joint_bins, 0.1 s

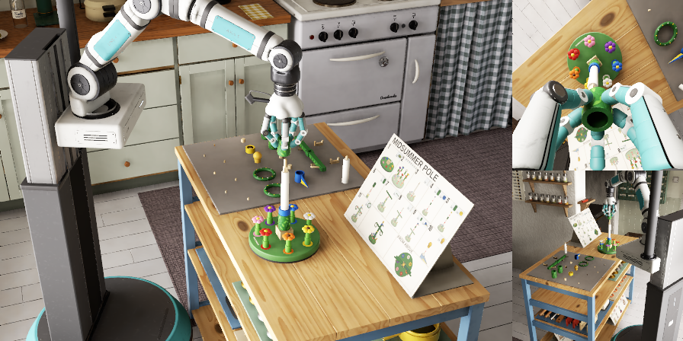R joints 19 34 76 0 70 -43, 649 -203 1130, -1 1 -100, 91 41 0, 30, tips 0 -23 145, 21 -7 145, 13 18 145, -14 19 145, -21 -7 145. Torso joints 752. Base. Camera 740 -1981 2073, -8 86 -50, 100 9 -1

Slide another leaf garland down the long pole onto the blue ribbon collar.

128 129 127 128 128 128 25 128 128 128 128 128 128 128 128 128 128 128 128 128 128 128 128 128 128 128
